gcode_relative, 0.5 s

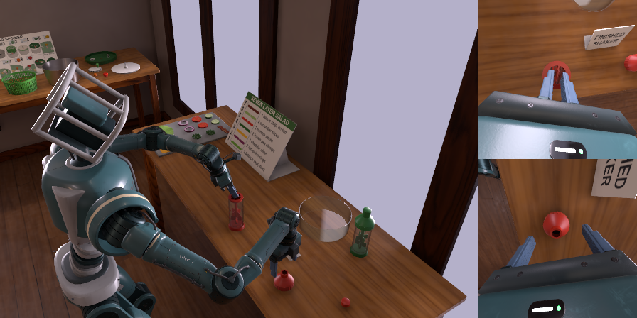R 514 -345 886, 0 0 -100, 98 19 0, 92. L 526 -14 974, 39 -16 -90, -37 -93 0, 15. Base. Camera -122 -1078 1961, 44 70 -55, 84 -54 -2

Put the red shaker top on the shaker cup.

T1 G91 G1 X0.1 Y-0.2 Z-0.3
T2 G91 G1 X-13.6 Y26.6 Z22.9 A-5.6 B-7.7 C-5.9 S77.0
